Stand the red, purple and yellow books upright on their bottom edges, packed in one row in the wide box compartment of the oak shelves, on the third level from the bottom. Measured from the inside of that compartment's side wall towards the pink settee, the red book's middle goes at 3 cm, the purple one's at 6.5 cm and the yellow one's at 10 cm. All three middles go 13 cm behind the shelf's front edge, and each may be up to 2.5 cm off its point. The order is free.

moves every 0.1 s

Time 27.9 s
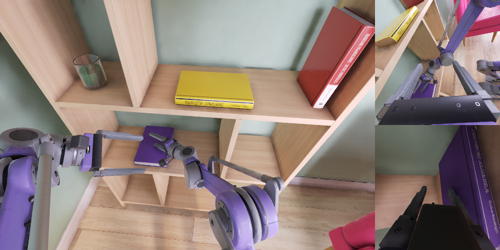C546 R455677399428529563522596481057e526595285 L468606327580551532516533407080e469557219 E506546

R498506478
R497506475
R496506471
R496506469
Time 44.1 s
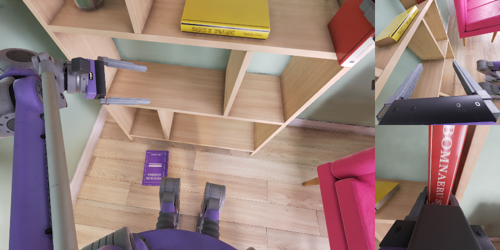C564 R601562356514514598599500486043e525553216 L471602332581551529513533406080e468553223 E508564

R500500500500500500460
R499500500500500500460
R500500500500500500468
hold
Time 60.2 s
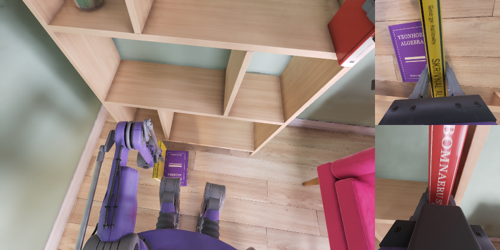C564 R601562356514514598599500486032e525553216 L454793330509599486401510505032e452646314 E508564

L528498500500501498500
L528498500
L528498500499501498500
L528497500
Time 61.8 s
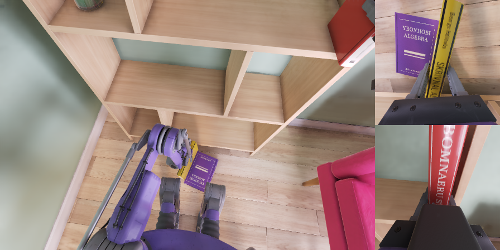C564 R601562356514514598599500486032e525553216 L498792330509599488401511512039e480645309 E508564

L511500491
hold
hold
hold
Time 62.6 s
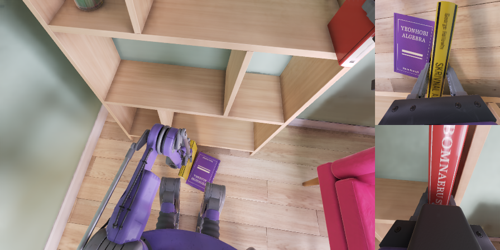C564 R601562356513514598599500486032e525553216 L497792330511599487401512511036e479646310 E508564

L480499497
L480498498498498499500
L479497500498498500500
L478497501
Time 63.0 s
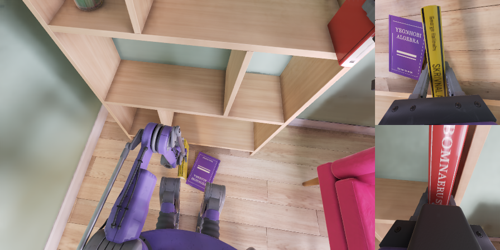C564 R601562356513514598599500486032e525553216 L490792330512598486401513509032e474645311 E508564

L474496501
L478496501
L479496502500500501500
L479496502
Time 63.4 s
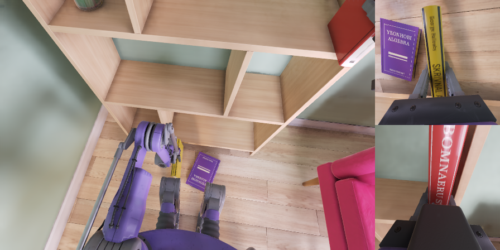C564 R601562356513514598599500486032e525553216 L480791330511598484401512509032e468645312 E508564

L480496502501500501500
L480497502
L482497502
L484497501
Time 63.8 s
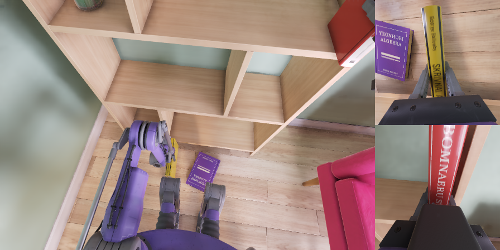C564 R601562356513514598599500486032e525553216 L472791331510598485401511509032e463644313 E508564

L489497501
L493497501
hold
hold
hold
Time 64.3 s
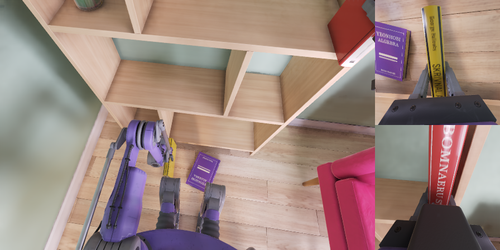C564 R601562356513514598599500486032e525553216 L469791331510598485401511509032e461644313 E508564

L493493500500499500500
L484488500
L472481498497496498500
L463474496494493496500
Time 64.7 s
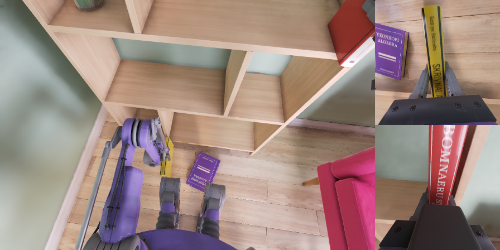C564 R601562356513514598599500486032e525553216 L463787331511598483401512506032e456640314 E508564

L461468497493489494500
L465464499493487492500
L473462500493486491500
L480460501493486490500
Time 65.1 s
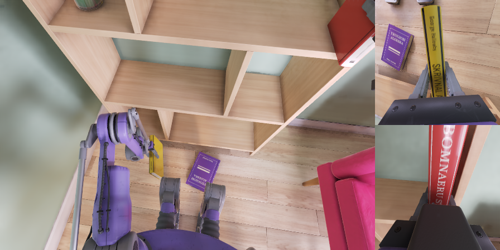C564 R601562356513514598599500486032e525553216 L448772330526593476404523486032e441629313 E508564

L487459501494485489500
L491458501495485489500
L494458502495486489500
L496458502495486488500
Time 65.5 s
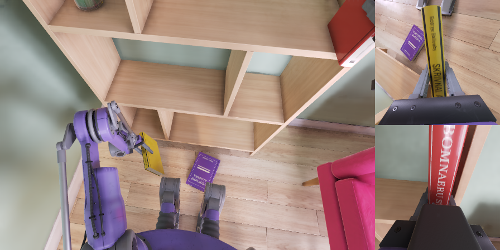C564 R601562356513514598599500486032e525553216 L443755330547585476415536463032e432618309 E508564

L497457502495486488500
L498456501495486488500
L499456501495486488500
L500456502495486488500
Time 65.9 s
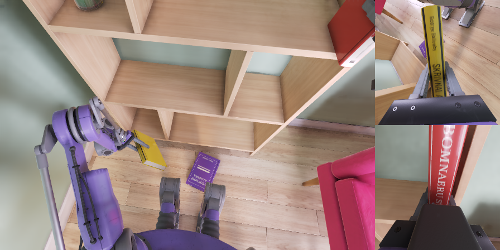C564 R601562356514514598599500486032e525553216 L443736331565574482432546443032e427609305 E508564

L500456502495487487500
L499456502496487487500
L499455502496486487500
L500454502495486487500
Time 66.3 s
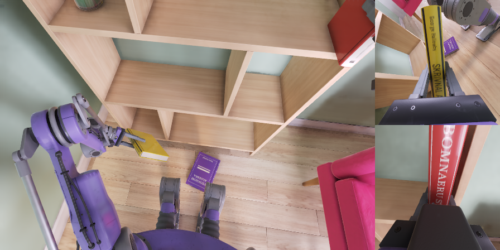C564 R601562356514514598599500486032e525553216 L442717332580559493455552427032e423600300 E508564

L499454502495487487500
L498455503496487487500
L498455503496486486500
L498454502496487486500
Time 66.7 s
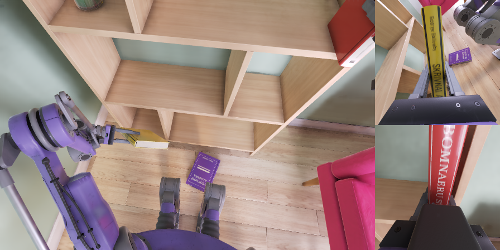C564 R601562356514514598599500486032e525553216 L442700333589545505478553418032e421592294 E508564

L497454502496488486500
L496455503495487486500
L495455504495487486500
L494456504496488485500
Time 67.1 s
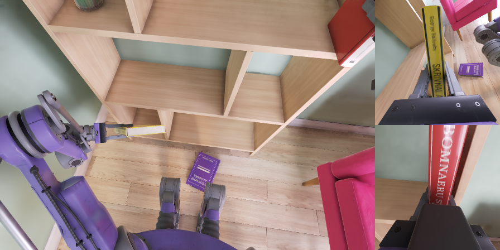C564 R601562356514514598599500486032e525553216 L440681334594528521506548412032e421584288 E508564

L493457506496488485500
L493458507496488485500
L493461510497488485500
L492465513497488485500
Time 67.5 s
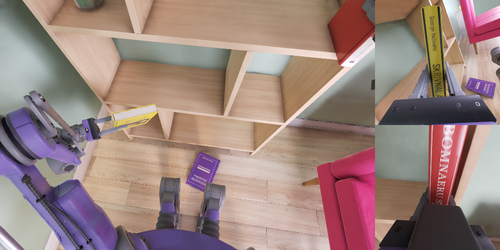C564 R601562356514514598599500486032e525553216 L437663337592510537531537413032e422578283 E508564

L492469519496487486500
L492474525496487486500
L493482531497487486500
L492489537497486487500
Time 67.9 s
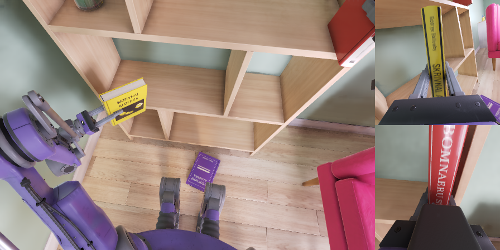C564 R601562356514514598599500486032e525553216 L433650348582493557557521421032e424577282 E508564

L492495542496486487500
L493499544496486488500
L494504541497487489500
L495506536498490491500
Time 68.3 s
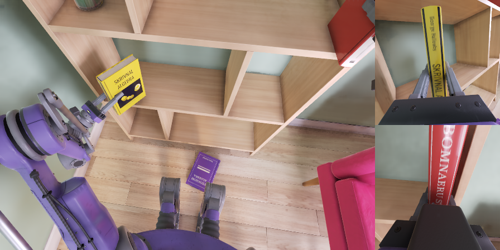C564 R601562356514514598599500486032e525553216 L430650365568485572573507432032e426581287 E508564

L497509526499494494500
L500510516499497497500
L501508508
L501504504
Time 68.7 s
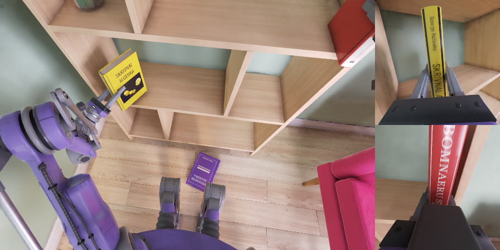C564 R601562356514514598599500486032e525553216 L429654375561483578579499438032e426585291 E508564

L501501502502500499500
hold
hold
hold
hold
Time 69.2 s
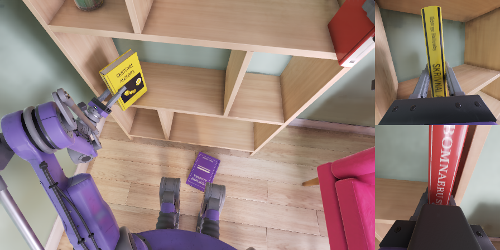C564 R601562356514514598599500486032e525553216 L429655375560483578579499439032e426586291 E508564

hold
L500497499
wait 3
L501499500
L501501500
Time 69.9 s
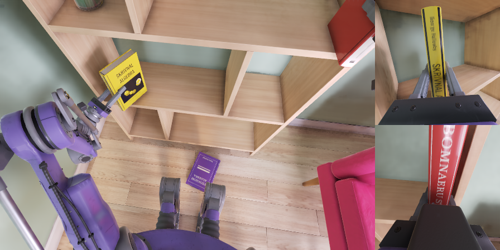C564 R601562356514514598599500486032e525553216 L429655375560483578579499438032e426586291 E508564

L502503499
L502504499
L501504500
L500498500
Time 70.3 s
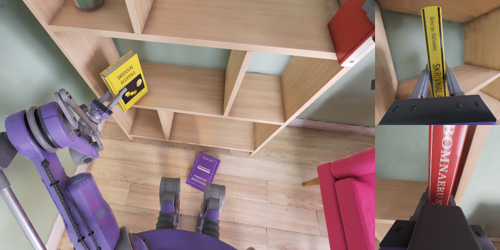C564 R601563356514514598599500486032e525553216 L430656375560480577579500439032e425588293 E508564

hold
L501497500500500500500
L500499500
hold
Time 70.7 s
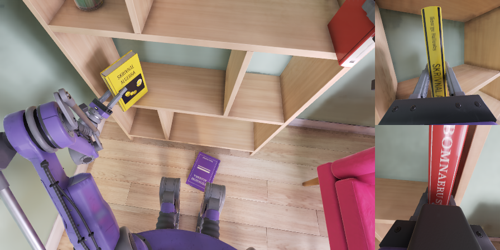C564 R601562356514514598599500486032e525553216 L430656375560482578579499439032e425587292 E508564

hold
hold
L501500501
L501501500
L500502500
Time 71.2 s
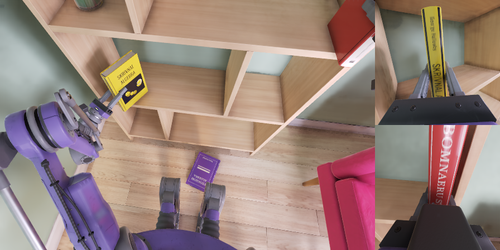C564 R601562356514514598599500486032e525553216 L430656375560481577579500439032e425588293 E508564

hold
L501501501
L501501501
hold
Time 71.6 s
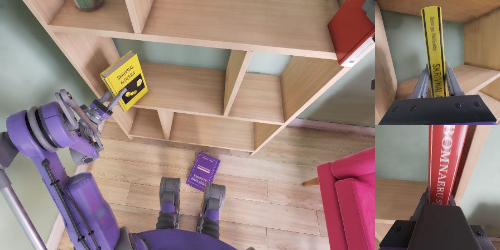C564 R601562356513514598599500486032e525553216 L430657375560480577579500439032e425589293 E508564

L500499500501500499500
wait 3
L500498500501500499500
hold
hold
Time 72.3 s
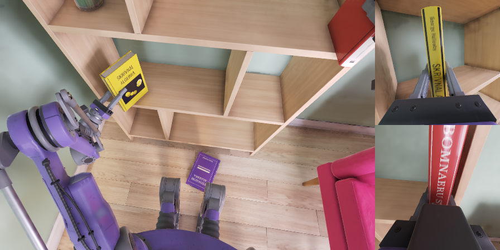C564 R601562356514514598599500486032e525553216 L430657375560479577579499439032e424589293 E508564

hold
L500498500501500499524
L500500500500500500500
hold
hold
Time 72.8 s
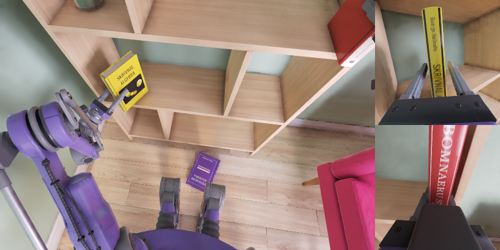C564 R601563356514514598599500486032e525553216 L429657375560480577579499439056e424589293 E508564

hold
hold
hold
L501499500498500502500
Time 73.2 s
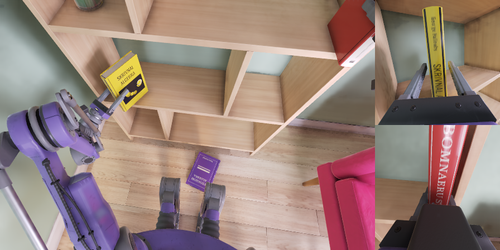C564 R601562356514514598599500486032e525553216 L430657375560479577579499439056e424589293 E508564

L501498500494500505500
L500496500491500507500
L499494500489500508500
L498492499488500509500
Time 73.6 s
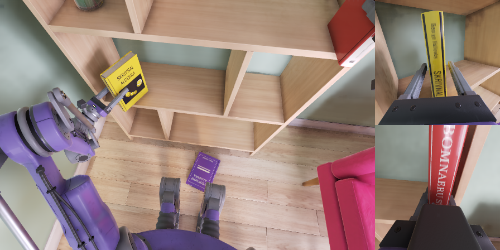C564 R601562356514514598599500486032e525553216 L430655375561492579579499438056e428580287 E508564

L498490498487500510500
L498490498487500510500
L499491498487500510500
L498491499487500510500
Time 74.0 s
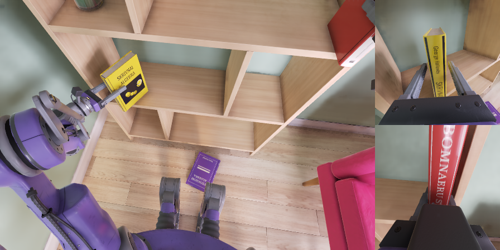C564 R601562356514514598599500486032e525553216 L429651374561519577579499438056e436568276 E508564

L498491499488500510500
L499493499488500510500
L500495500487500510500
L501497501487500510500
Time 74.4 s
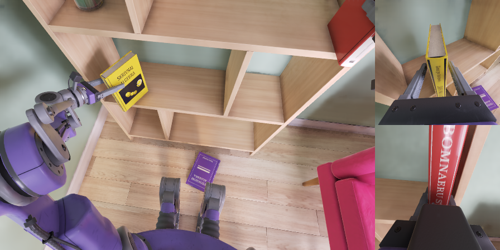C564 R601562356514514598599500486032e525553216 L428648374556542571579499438056e443561266 E508564

L502500502488500510500
L503502503488500510500
L503502504487500510500
L503503504487500510500
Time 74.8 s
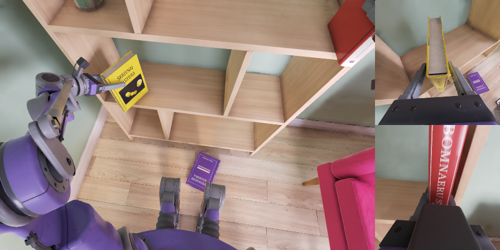C564 R601562356514514598599500486032e525553216 L429648375548563561579499438056e448559262 E508564

L503503504487500510500
L503503504488500510500
L503503503488500510500
L502502503488500510500
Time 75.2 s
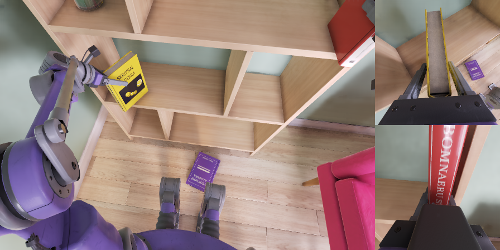C564 R601562356514514598599500486032e525553216 L430650376539578549579499438056e449559262 E508564

L502501503489500509500
L502501502491500507500
L501501501494500505500
L500501501497500503500
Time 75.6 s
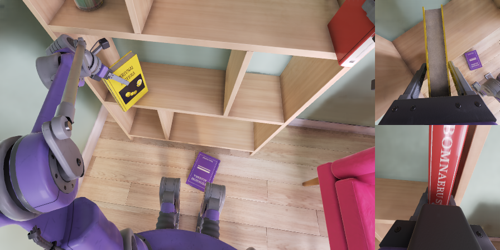C564 R601562356514514598599500486032e525553216 L431650378528589535579499438056e449560264 E508564

hold
L501500500
hold
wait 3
L500501500
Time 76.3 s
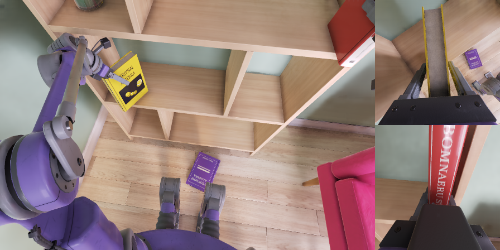C564 R601562356514514598599500486032e525553216 L431650378527590534579500438056e449560265 E508564

hold
hold
L500500500500500500460
L500500500500500500460
L500500500500500500460
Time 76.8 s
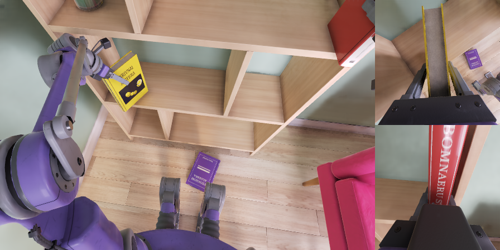C564 R601562356514514598599500486032e525553216 L431651378527590535579500438051e449560265 E508564

L500500500500500500460
L500500500500500500468
hold
hold
hold
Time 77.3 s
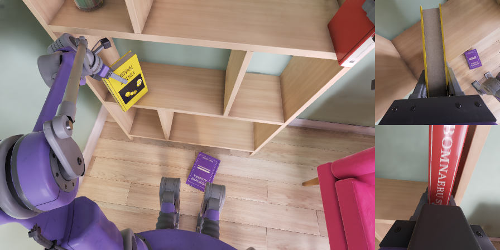C564 R601562356514514598599500486032e525553216 L432651378528590534579499438032e449560265 E508564

L499495494500501500500
L500491485501502499500
L502488470503505497500
L504486457503509495500
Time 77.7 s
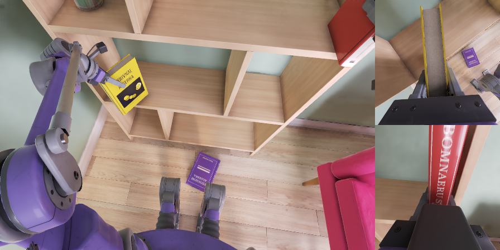C564 R601562356514514598599500486032e525553216 L432648368532588535575499434032e451557259 E508564

L506489450502513494500
L509495449502515494500
L511508455501517495500
L512520464500518496500
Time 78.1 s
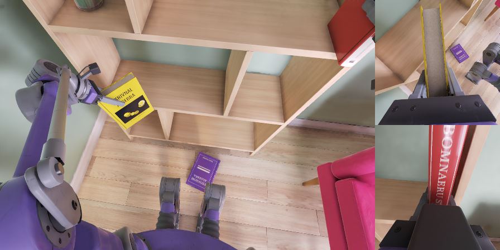C564 R601562357514514598599500486032e525553216 L435648350545585529560495420032e455554250 E508564

L513534476500517498500
L513545486500516499500
L513550493500515500500
L511550496500514501500
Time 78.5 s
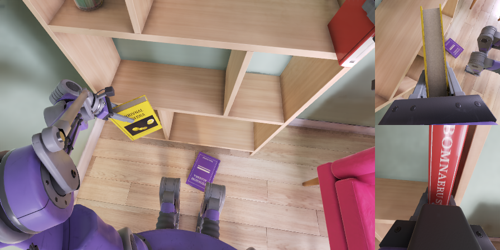C564 R601562356513514598599500486032e525553216 L441667343551584516539494408032e450557259 E508564

L511550498501513501500
L511550499501512501500
L511550499500511501500
L511549500500511501500
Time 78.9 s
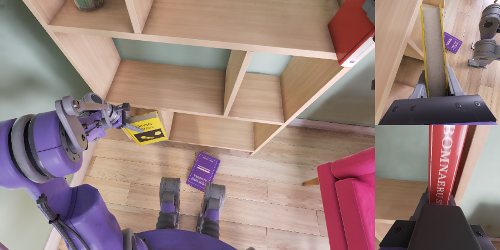C564 R601562356513514598599500486032e525553216 L447693342551586506519496402032e445566275 E508564

L510549500501511501500
L510549499501511501500
L510550499501511501500
L510550499501511501500
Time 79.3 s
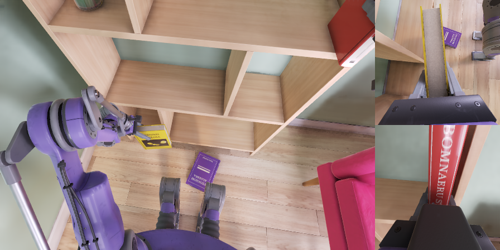C564 R601562356513514598599500486032e525553216 L452717342549587499502498400032e441581292 E508564

L511549499501511501500
L511549499500510501500
L511549499500510501500
L510550499501511501500
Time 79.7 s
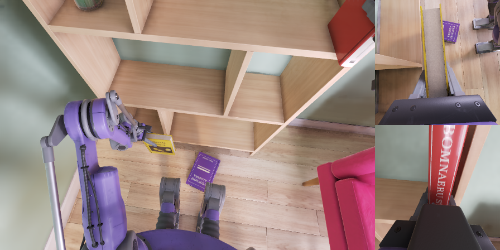C564 R601562356513514598599500486032e525553216 L457740341546588492486498401032e441599304 E508564

L510550498502511501500
L510549498501510501500
L509548498501509501500
L508546498501507501500
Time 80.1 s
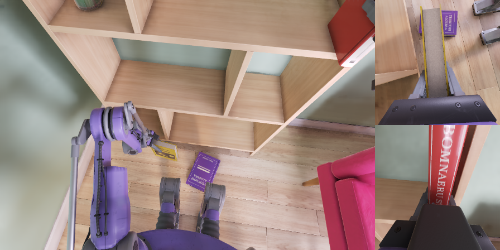C564 R601562356513514598599500486032e525553216 L461762341543589487472500404032e443620312 E508564

L504540499500504501500
L502532499500502500500
L500523500
L500516500
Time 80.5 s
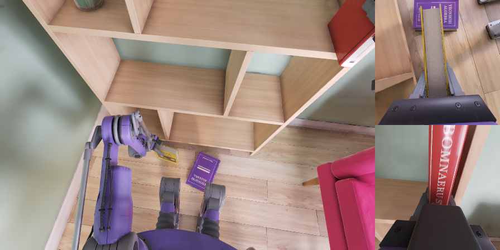C564 R601563356513514598599500486032e525553216 L462777340542590486469500405032e444635314 E508564

L499509500
L499503500
hold
L500498500
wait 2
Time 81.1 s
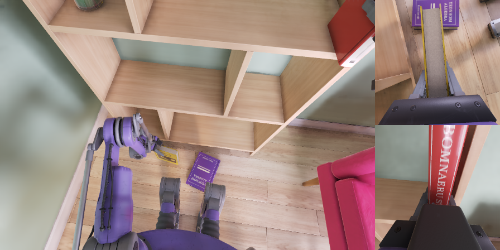C564 R601563356513514598599500486032e525553216 L462779340542590486469500405032e444639314 E508564

L500499501
L499501501
L498502501
L498503501
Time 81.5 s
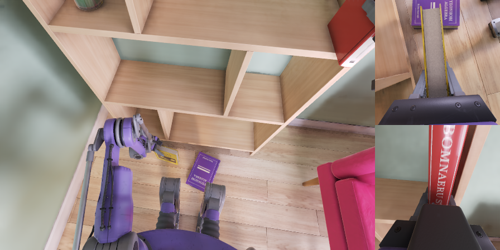C564 R601563356514514598599500486032e525553216 L462780341542590486469500405032e444640314 E508564

L499503501
L500498500
hold
hold
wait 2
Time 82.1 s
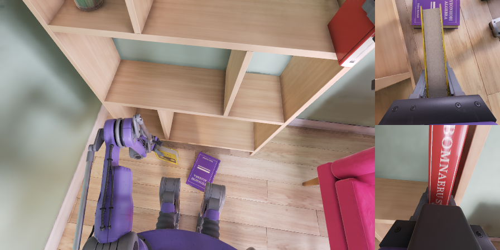C564 R601562356514514598599500486032e525553216 L462781341542590486469500405032e444640313 E508564

hold
hold
L500500500499500499500
L500501500
L499502500
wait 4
L500498500
hold
